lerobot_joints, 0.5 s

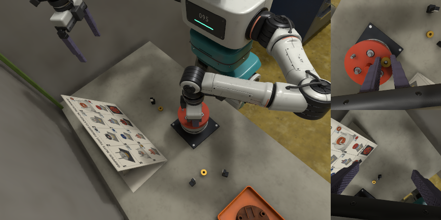R joints 127 22 -105 50 -63 111 -97, 541 -226 362, 0 0 -100, -82 -58 0, 128. L joints 106 50 -95 111 -78 93 -165, 419 215 150, 0 0 -100, 72 70 0, 23. Torso joints 368. Base. Camera 654 481 866, -22 -47 -86, -74 65 -16
{"right_j1.pos": 126.8, "right_j2.pos": 22.3, "right_j3.pos": -105.4, "right_j4.pos": 50.1, "right_j5.pos": -63.0, "right_j6.pos": 111.1, "right_j7.pos": -96.9, "right_grip.pos": 100, "left_j1.pos": 105.6, "left_j2.pos": 50.2, "left_j3.pos": -94.9, "left_j4.pos": 111.0, "left_j5.pos": -78.0, "left_j6.pos": 93.1, "left_j7.pos": -165.2, "left_grip.pos": 18, "t1.pos": 368.2, "forward.pos": 0.0, "left.pos": 0.0, "turn_left.pos": 0.0}

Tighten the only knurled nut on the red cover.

{"right_j1.pos": 126.8, "right_j2.pos": 22.3, "right_j3.pos": -105.4, "right_j4.pos": 50.1, "right_j5.pos": -63.0, "right_j6.pos": 111.1, "right_j7.pos": -96.9, "right_grip.pos": 100, "left_j1.pos": 105.6, "left_j2.pos": 50.2, "left_j3.pos": -95.0, "left_j4.pos": 111.0, "left_j5.pos": -78.0, "left_j6.pos": 93.0, "left_j7.pos": -164.7, "left_grip.pos": 26, "t1.pos": 368.2, "forward.pos": 0.0, "left.pos": 0.0, "turn_left.pos": 0.0}
